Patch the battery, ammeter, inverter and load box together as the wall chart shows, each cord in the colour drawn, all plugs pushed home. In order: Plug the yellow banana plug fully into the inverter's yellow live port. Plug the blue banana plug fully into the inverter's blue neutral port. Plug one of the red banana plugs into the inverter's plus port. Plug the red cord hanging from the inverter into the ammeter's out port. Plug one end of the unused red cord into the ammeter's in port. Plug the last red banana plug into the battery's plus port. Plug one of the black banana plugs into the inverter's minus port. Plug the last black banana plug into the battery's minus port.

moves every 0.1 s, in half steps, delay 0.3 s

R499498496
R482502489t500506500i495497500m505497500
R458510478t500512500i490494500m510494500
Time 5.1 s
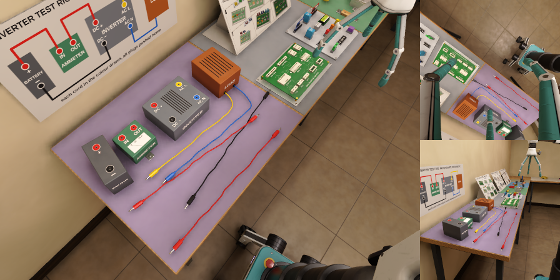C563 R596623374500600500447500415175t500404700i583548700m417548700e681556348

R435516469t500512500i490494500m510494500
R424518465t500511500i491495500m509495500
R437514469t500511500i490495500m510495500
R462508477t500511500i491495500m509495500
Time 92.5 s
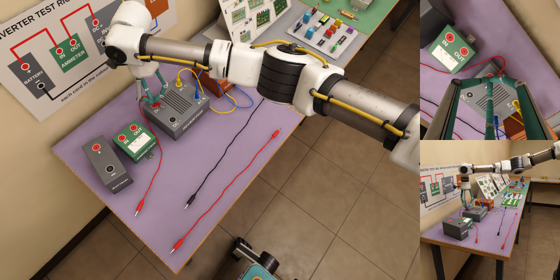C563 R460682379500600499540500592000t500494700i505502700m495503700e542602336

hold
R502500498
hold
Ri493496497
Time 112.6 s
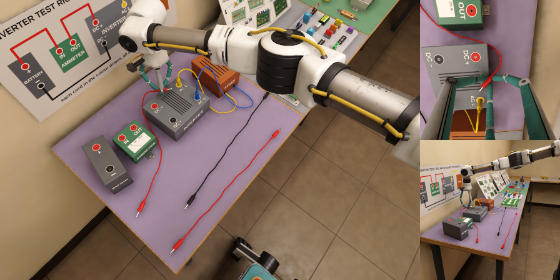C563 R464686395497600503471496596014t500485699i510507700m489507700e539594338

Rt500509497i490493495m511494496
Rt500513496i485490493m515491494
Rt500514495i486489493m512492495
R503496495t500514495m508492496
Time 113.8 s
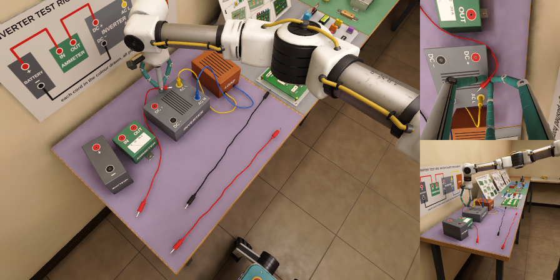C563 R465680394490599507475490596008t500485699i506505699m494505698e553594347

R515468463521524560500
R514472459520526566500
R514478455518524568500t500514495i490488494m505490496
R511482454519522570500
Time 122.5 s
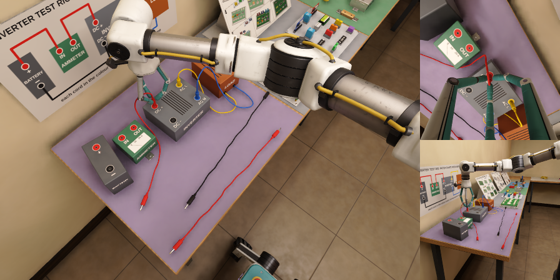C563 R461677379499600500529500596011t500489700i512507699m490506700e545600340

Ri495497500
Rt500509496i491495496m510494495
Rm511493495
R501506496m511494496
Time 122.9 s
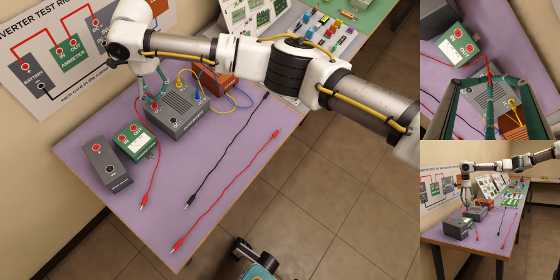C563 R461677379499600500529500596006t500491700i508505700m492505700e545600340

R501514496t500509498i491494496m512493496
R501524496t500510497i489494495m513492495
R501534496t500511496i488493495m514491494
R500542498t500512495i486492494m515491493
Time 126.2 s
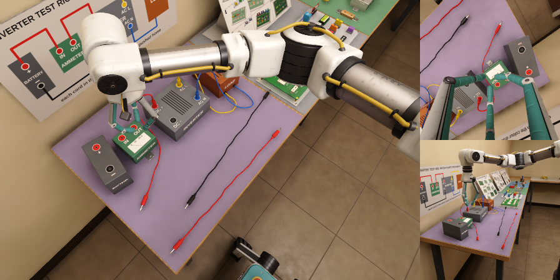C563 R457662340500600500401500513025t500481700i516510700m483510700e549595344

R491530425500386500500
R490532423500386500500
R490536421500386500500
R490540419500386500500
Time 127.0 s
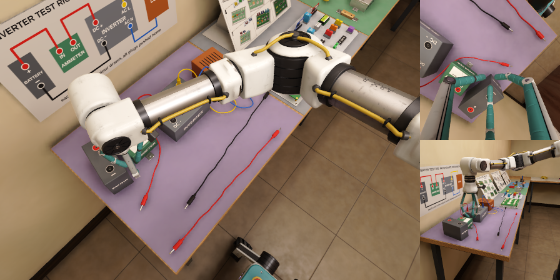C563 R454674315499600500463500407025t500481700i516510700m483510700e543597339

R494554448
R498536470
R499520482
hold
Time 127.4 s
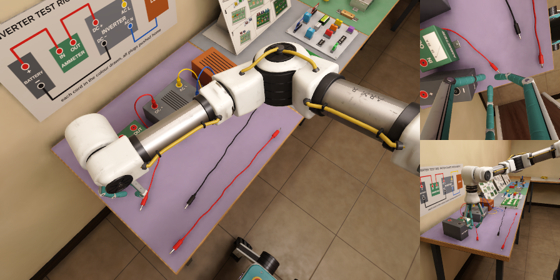C563 R453684303500600500505500400025t500481700i516510700m483510700e538600334

hold
hold
hold
R500498498
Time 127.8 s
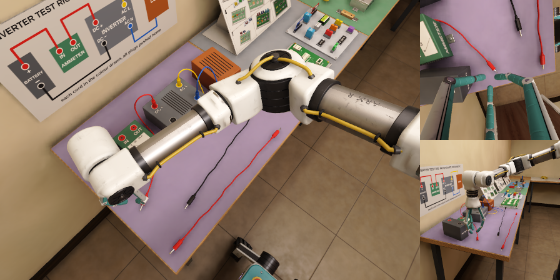C563 R452687301500600500506500400025t500481700i516510700m483510700e538602333

hold
R498498498
hold
R500498498
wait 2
R516526510
R529552520
R534570523502498500500
R527568518
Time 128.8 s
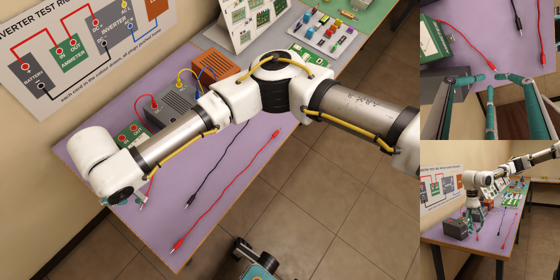C563 R452687301500600500506500400025t500481700i516510700m483510700e538602333

R516554510
R507540503
R502528500500500500500
R500520498
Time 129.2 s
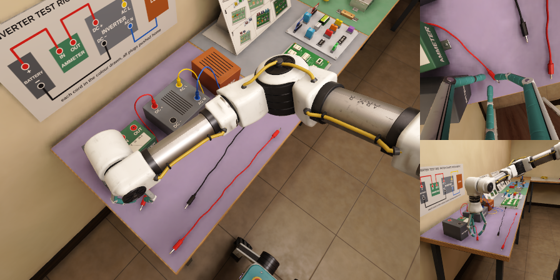C563 R457698305500600500507500400025t500481700i516510700m483510700e542608334

hold
hold
hold
Rt500503500i497498500m503498500
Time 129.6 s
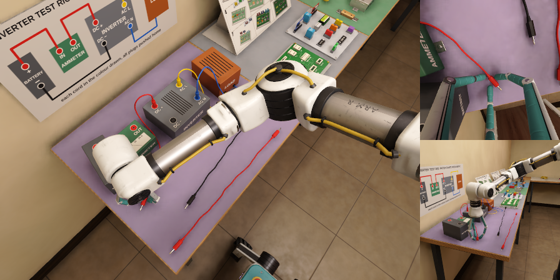C563 R457703305500600500507500400025t500481700i516510700m484510700e542609333

Rt500505500i495497500m505497500
R502502498t500505500
R502502498t500505500i495497500m505497500
Rt500506500i499500500m506496500
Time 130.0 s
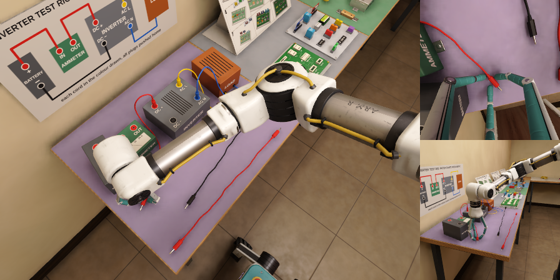C563 R457703305500600500507500400021t500484700i515508700m485509700e542609333

Rt500500499m506496499
Rt500499499m507496499
Ri499499499m507496499
Rt500505499i494496498m506497498
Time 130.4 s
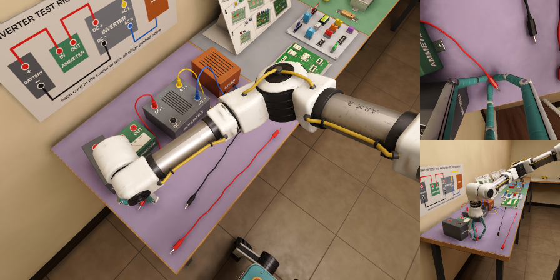C563 R457703305499600500507500400016t500488700i513508700m488507701e542609333

Rt500509498i489494496m511494496
Rt500513496i484491494m515491493
Ri484490494m514493494
R502500498t500509497i486489495m512498496
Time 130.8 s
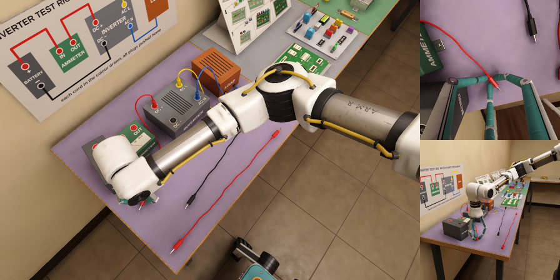C563 R457703305499600500507500400012t500489699i513508700m490505700e543610333

R502492498i486488494m510501497
R502482498i487488494
R502460498
R500436498502498502500i486487494m510501497
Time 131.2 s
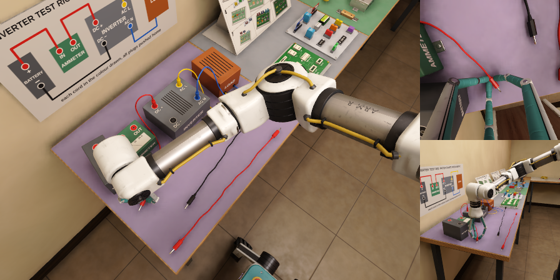C563 R457703305500600500507500400008t500491698i512509700m493501698e543609333

R500404502512488510500
R503378506525476520500m511502497e525440545
R504368514539466529500
R505370521549460533500
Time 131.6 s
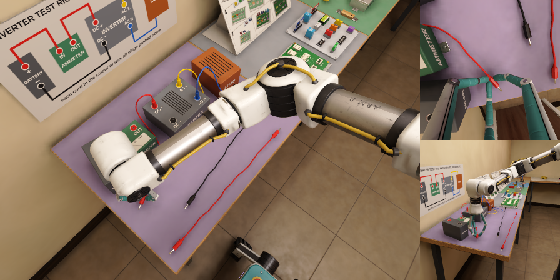C563 R457694306498600502509502400008t500491698i513508700m494502698e544606336

R504384530555456532500i485487493m510502497
R502396540559456532500
R500412553561458527500
R497428563564460525500i483488493m508502498
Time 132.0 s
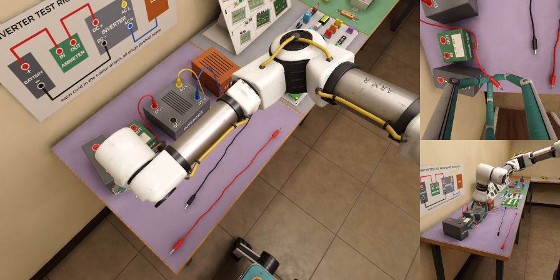C563 R456673311477594524527530408008t500492698i514508700m494503698e549595344

R495448576566464522500
R490466584570466522500
R488490593572468520500
R485512599575472517500
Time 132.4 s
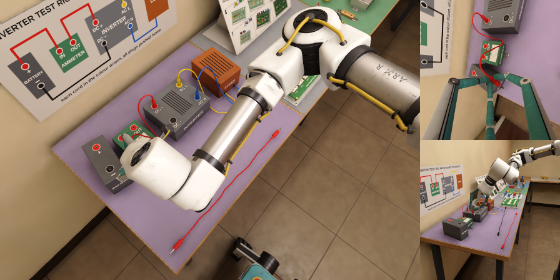C563 R454659323455576547538564433008t500492698i515507700m495504698e554589348

R481542604577476515500
R477566601575478515500e508568483
R475590589565482513500t501507497i482489492m507501498e510596470
R477600574550488509500e507604463
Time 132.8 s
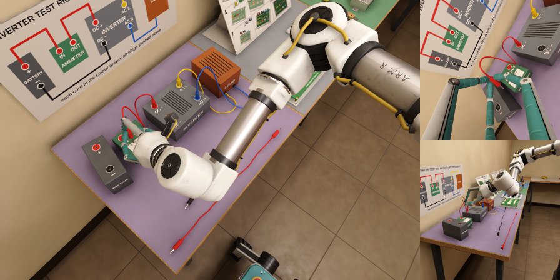C563 R450658341439546564538588472008t500492698i515507700m495504698e558591349

R483590551531494505500e501584464
R486568530t501506498i482487492
R492540513506498501500
R495522505
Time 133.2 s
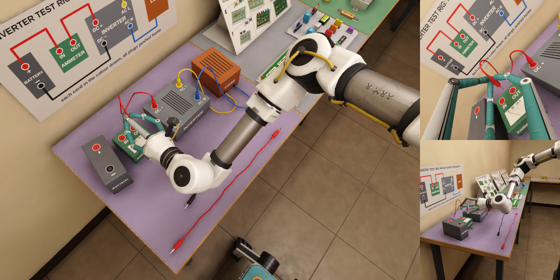C563 R446670355432523570533594502008t500493698i514508700m494504698e559603346

R498510502
hold
hold
hold
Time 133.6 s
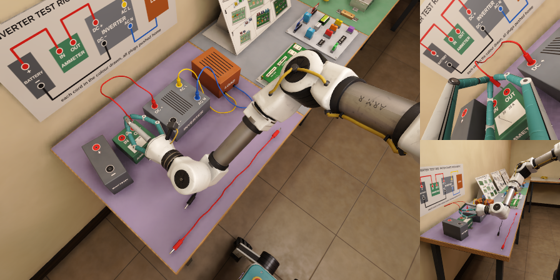C563 R444678358431519570532594507008t500493698i514508700m494504698e558611342

hold
hold
hold
hold
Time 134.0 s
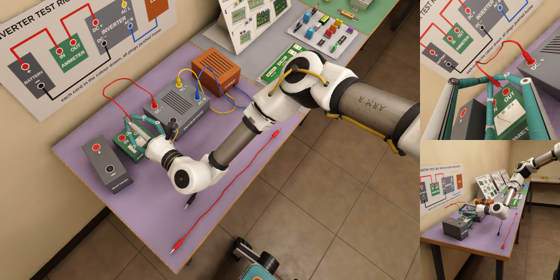C563 R444678358431519570532594507008t500493698i514508700m494504698e558611342

hold
Rt501506498i482488492
hold
R501506496501502508500
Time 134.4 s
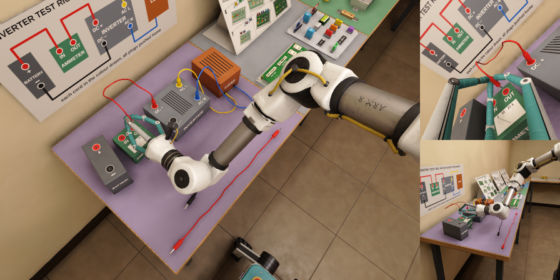C563 R444678358431519570532594506008t500493698i514508700m494504698e558611342

R503514495504502512500
R503518495504502514500
R500514498
R498512498501500506500
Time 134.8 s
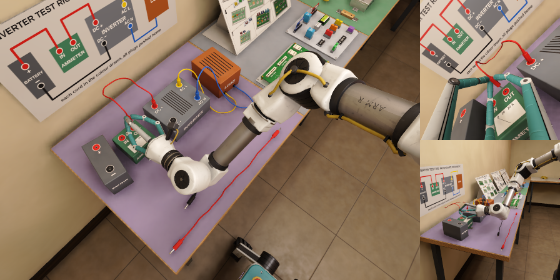C563 R444679358431517570530595507008t500493698i514508700m494504698e557612340

R496510499
R499510496498500498500
R505508493495500497500
R505504493495500497500
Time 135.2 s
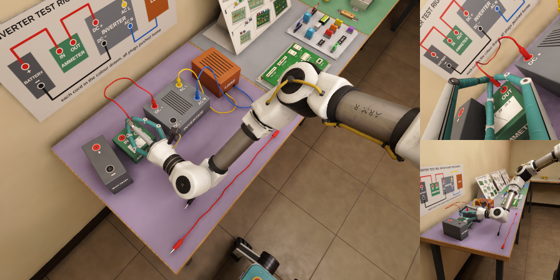C563 R444682358431513571525596507008t500493698i514508700m494504698e557615338

Rt501506498i481489492
hold
hold
hold
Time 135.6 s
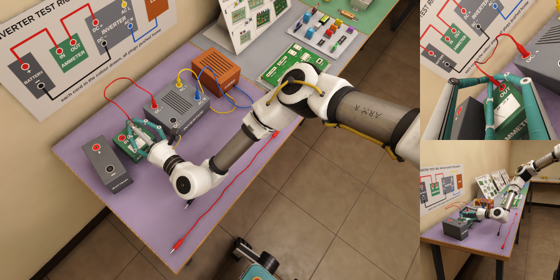C563 R445683358431515571527596506008t500492698i515507700m494504698e557615338

hold
R501502496500500498500
R502504498495500495500t501510496i471485486m513498496
R502508498493500493500t501511496i470484485m514498495
R500512498488500490500t501512496i472485487
R499514496488500490500t501512496i474486488m513499496
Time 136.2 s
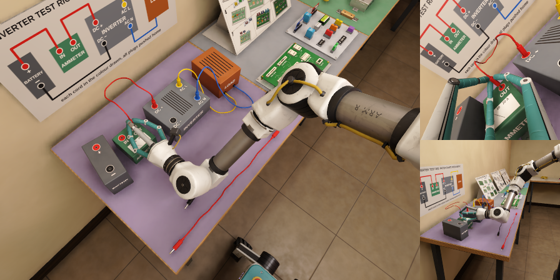C563 R445683358431516571527596505008t500492698i515507700m495504698e557615339

R499510496488500490500t501512496m513500496
R501512496491500491500t501512496i473487488
R502512498493500493500t501512496m512501497
Rt501513496m511501497
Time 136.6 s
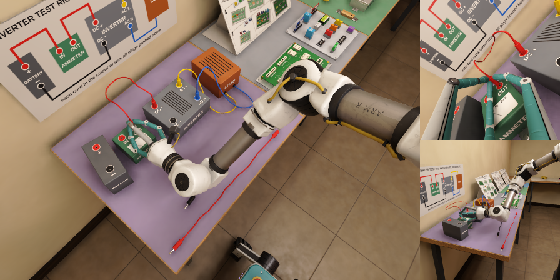C563 R445685358432522570531595501007t500491698i514506699m495502698e558614340

Rt501513496
Rt501513495m511502496
Rt501514495
Rt501514495
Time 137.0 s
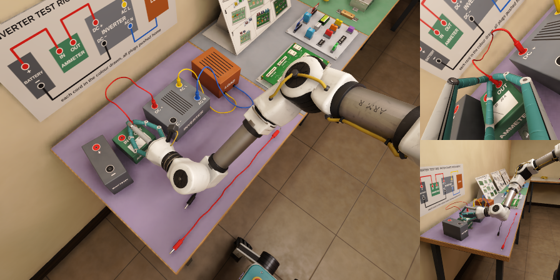C563 R445685357433527569535594498007t500490699i515505699m495501698e558613340

R502506498t501507498i486494495m505501499
R502498498495500495500t500500501i500500501m500500501
R498488502481500483500t500499500i501501500m499501500e508460525
R497476509460502464500t500499500i501501500m499502500e509420543
R494466513444502448500t500499499i501502499m498502500e511402549
R492462513434502439500t500498500i502502500m498502500e508414539
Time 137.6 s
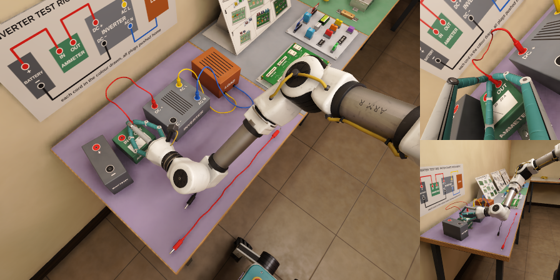C563 R445686357433529568536593496010t500488699i516505700m495501699e559611342

R492464511432500435500t500495500i503503500m492506500e499438522
R489466510430498436500i500502500m492507500e476464504
R487470510428498436500i498502500m494506500e442484480
R486476504430498440500t500499501m497504500e411488461
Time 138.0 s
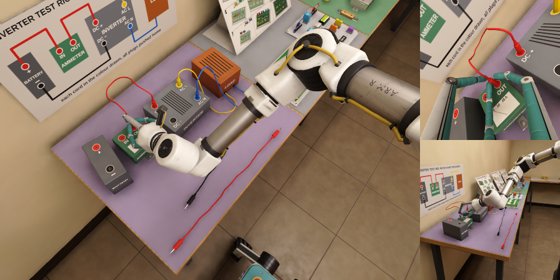C563 R445684360449565556561573470018t500486699i518507700m488504699e560598348

R488484498440498448500m501500500
R491490495451498457500t500499500
R491492497460498464500m502498500
R496492499470498472500
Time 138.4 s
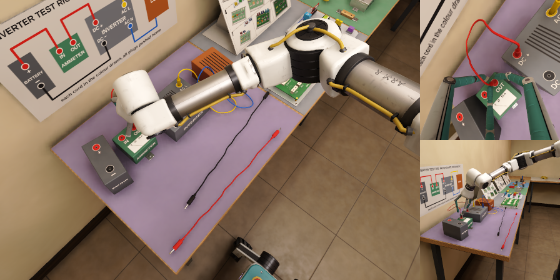C563 R445682361479595524580531449027t500482700i517509700m481511699e548594343

R497494496481500485500
hold
hold
hold
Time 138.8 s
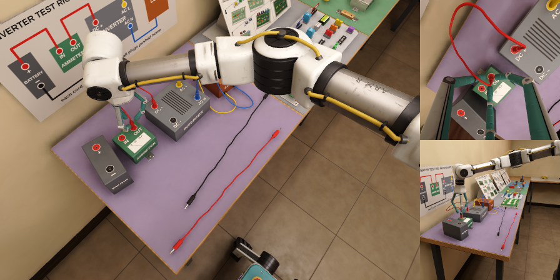C563 R444681360498600502585502447025t500481699i517509700m483509699e532591333

hold
hold
hold
R503496495
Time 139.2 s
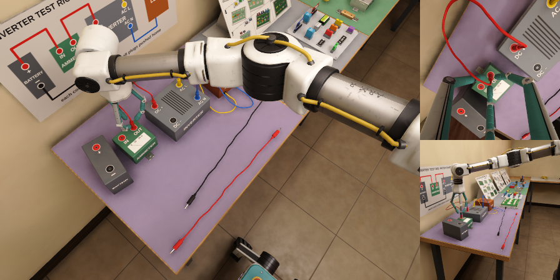C563 R445681360500600500584500446025t500481699i517509700m483509699e532591332

hold
R503496495
hold
hold
Rt500502500i497499500m502499500
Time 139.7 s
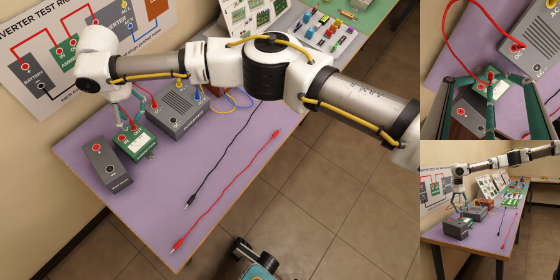C563 R445681359500600500584500446025t500481699i517509700m483509699e532591332

Rt500504500i495497500m504498500
Rt500504500
Rt500504500i495497500m504498500
Rt500504500i495497500m504498500
Rt500504500i495497500m504498500
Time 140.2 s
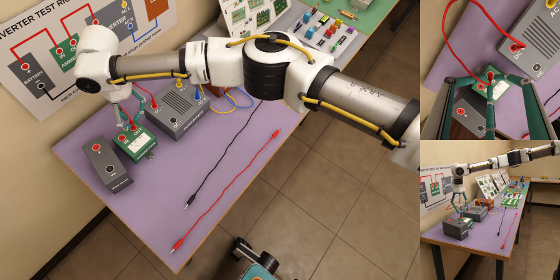C563 R445681359500600500584500446017t500485699i512507700m487508699e532591332

Rt500504500i495497500m504498500
R501498496t500504500i495497499m504498500
Rt500504500i500500499m504498500
Rt500499500m500499500
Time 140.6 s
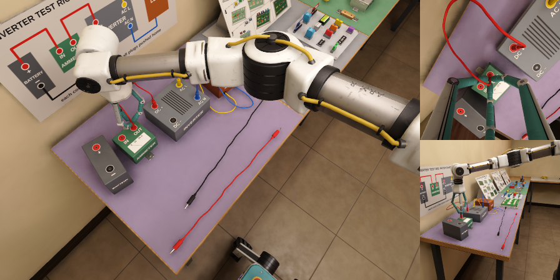C563 R445681359500600500584500446007t500490699i507504700m491505699e532591332

Rt500508497i488493495m510494496
Rt500514494i479488491m518489491
Rt500515494i478488491m519489491
R501506496
R501516496
R501526496t500515494i478487490m520488491
R501536496t500517493i476486488m522487489
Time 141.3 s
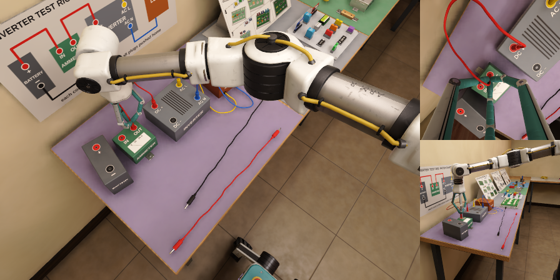C563 R445681359500600500584500446001t500493699i505503699m494504699e532591332

R499540496t500520492i473485487m525485487
R501538496t500520492i472483486m526484487
R501540496i472483486m526484487
hold
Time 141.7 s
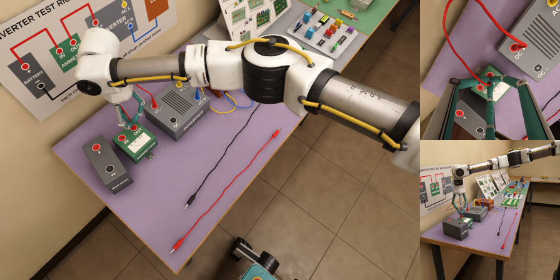C563 R445683359500600500584500446001t500493698i506504699m494504699e531592331

hold
hold
R501516496t500517493i475485488m523486489
R501496496t500506497i489493495m510493495
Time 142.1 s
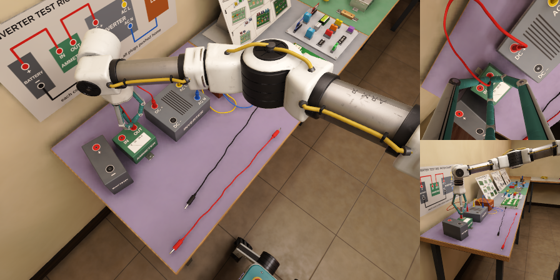C563 R445683360500600501584501446001t500493698i505504698m494504698e530593330

R501480496t500493501i505503500m495502500
R501462496t500489501i511506501m490505501
R503428495t500488502i512507502m489506502
R503398495t500494501i508505501m493504501e517448530
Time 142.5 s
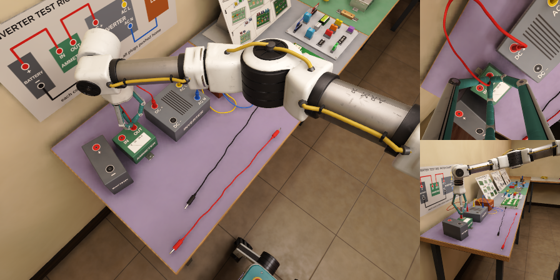C563 R445683359500600500584500446002t500492698i506503698m494504698e531592331

R503370495i502501500m498501500
R508352497500502500500
R536360497500516500500
R573384499500534498500
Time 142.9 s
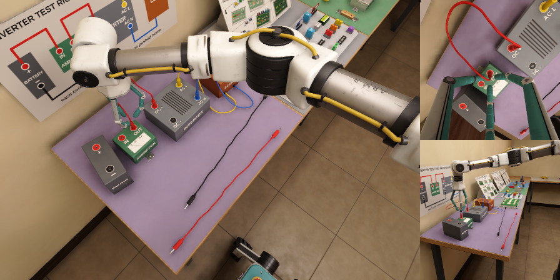C563 R445671359500600500584500446027t500480700i517510700m483510699e535585336

R618428504498564498500e620476575
R649466506498590500500e647496577
R659496506498608500500e660510567
R656514505498616500500e655518551
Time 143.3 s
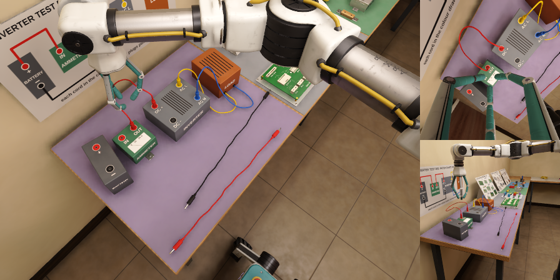C563 R452650360500600501577501437026t500480700i517510699m483509699e547577346

R646524502498620498500e641520535
R636530502498620498500e633518524
R630532501498620498500
R628534501500620498500
